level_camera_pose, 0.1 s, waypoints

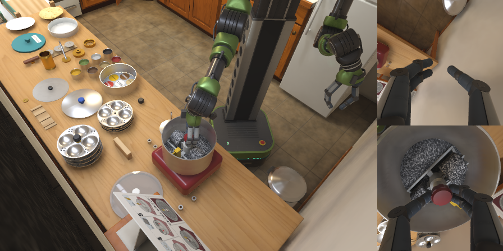R 49 842 592, -8 98 -17, 14 -16 -98, 32, tips 0 -23 144, 12 25 146, -12 26 147. L 606 726 683, -9 94 -34, 97 1 -22, 28, tips 0 23 146, 12 -23 147, -12 -22 146. Base. Camera 1064, 4 79 61, 100 -5 0
R512711398492598483514484402032t500500500i500500500m500500500 L652681421491594466597501478028t500500500i500500500m500500500 B500500500

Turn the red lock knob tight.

R512711398493598484417485446018t500516495i500487496m500486496 L651682420491594467597501478028i500500499 B500499500
